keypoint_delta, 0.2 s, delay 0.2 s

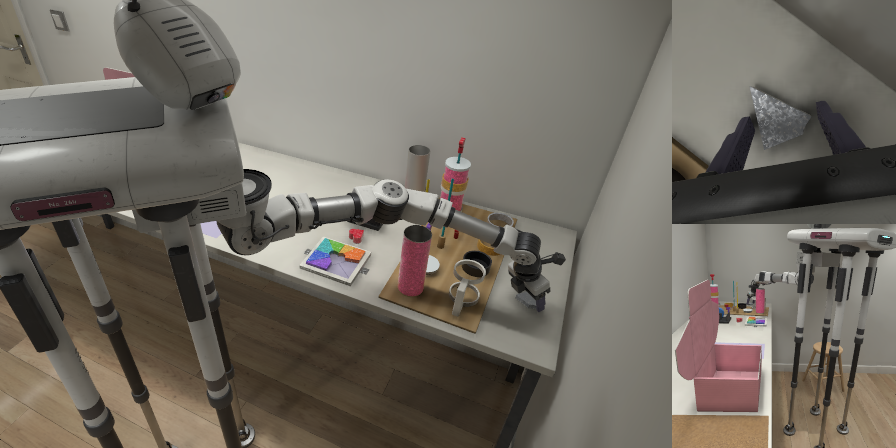R 550 982 937, 34 93 14, 38 0 -92, 69. Base. Camera 1003, 0 61 79, 100 0 0

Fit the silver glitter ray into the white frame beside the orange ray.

R501500500505499484492500518
